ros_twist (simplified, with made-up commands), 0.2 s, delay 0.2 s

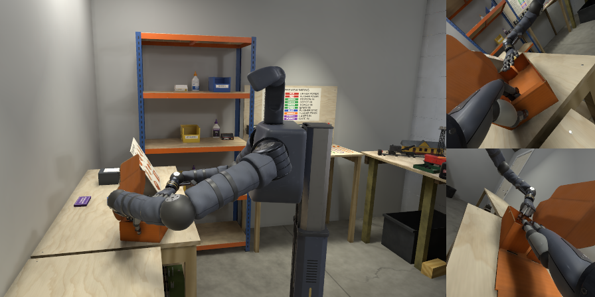R 504 -174 13, 5 53 -84, 22 82 53, 29, tips 52 105 74, 27 143 97, 4 153 102, -17 145 98, -41 122 86. L 539 74 51, 1 -21 -98, 3 98 -21, 5, tips 16 -36 125, 24 -56 125, 5 -56 124, -11 -45 57, -22 -42 51. Base. Camera 145 1227 607, 7 -98 -20, -100 -7 1

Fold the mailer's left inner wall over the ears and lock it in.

right_twist: {linear: {x: 0.000, y: 0.000, z: 0.000}, angular: {x: 0.00, y: 0.00, z: 0.00}}
right_gripper: {position: 0.029}
right_thumb: {thumb_x: 0.000, thumb_y: 0.000, thumb_z: 0.000}
right_index: {index_x: 0.000, index_y: 0.000, index_z: 0.000}
right_middle: {middle_x: 0.000, middle_y: 0.000, middle_z: 0.000}
right_ring: {ring_x: 0.000, ring_y: 0.000, ring_z: 0.000}
right_little: {little_x: 0.000, little_y: 0.005, little_z: -0.005}
left_twist: {linear: {x: 0.001, y: 0.004, z: -0.017}, angular: {x: 0.00, y: 0.00, z: 0.00}}
left_gripper: {position: 0.000}
left_thumb: {thumb_x: 0.000, thumb_y: 0.000, thumb_z: 0.000}
left_index: {index_x: 0.000, index_y: 0.000, index_z: 0.000}
left_middle: {middle_x: 0.000, middle_y: 0.000, middle_z: 0.000}
left_ring: {ring_x: 0.000, ring_y: 0.000, ring_z: 0.000}
left_little: {little_x: 0.000, little_y: 0.000, little_z: 0.000}
cmd_vel: {linear: {x: 0.000, y: 0.000}, angular: {z: 0.00}}
